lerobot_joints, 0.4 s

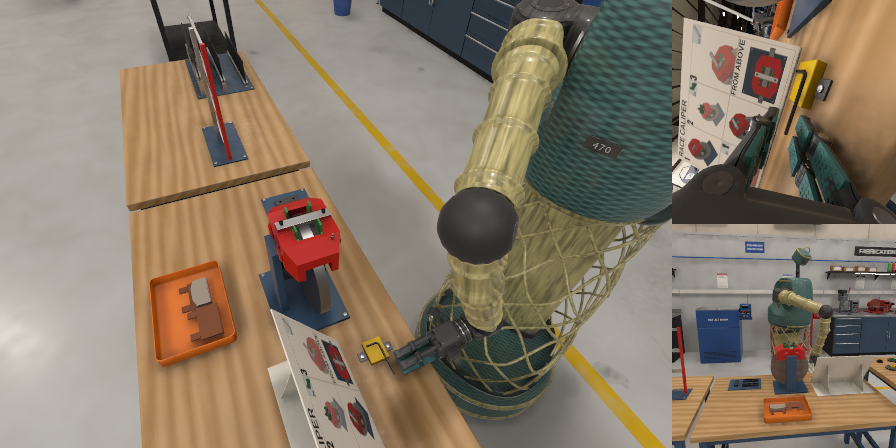R joints 81 -16 11 105 41 102 -85, 576 -104 35, 88 -40 -25, -23 10 -97, 25. Torso joints 803. Base. Camera 986 34 944, -51 -47 -72, -68 73 1
{"j1.pos": 80.8, "j2.pos": -16.0, "j3.pos": 10.7, "j4.pos": 104.9, "j5.pos": 41.4, "j6.pos": 102.2, "j7.pos": -84.8, "grip.pos": 23, "t1.pos": 802.7, "forward.pos": 0.0, "left.pos": 0.0, "turn_left.pos": 0.0}

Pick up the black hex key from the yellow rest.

{"j1.pos": 81.2, "j2.pos": -15.0, "j3.pos": 9.4, "j4.pos": 102.9, "j5.pos": 39.9, "j6.pos": 99.0, "j7.pos": -85.4, "grip.pos": 23, "t1.pos": 802.7, "forward.pos": 0.0, "left.pos": 0.0, "turn_left.pos": 0.0}
